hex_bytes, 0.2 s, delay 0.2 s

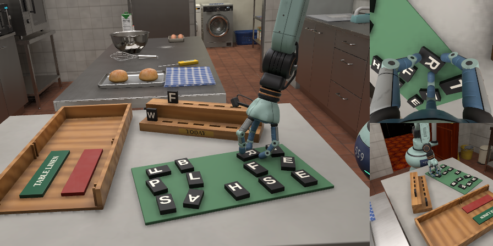R 171 453 900, -30 94 -17, 83 34 45, 46, tips 0 -32 146, 27 15 146, -27 15 146. Base. Camera 481, -2 37 93, 100 4 0

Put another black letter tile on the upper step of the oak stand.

800800800800800800B658007DE80080D8048017F3805801800800800
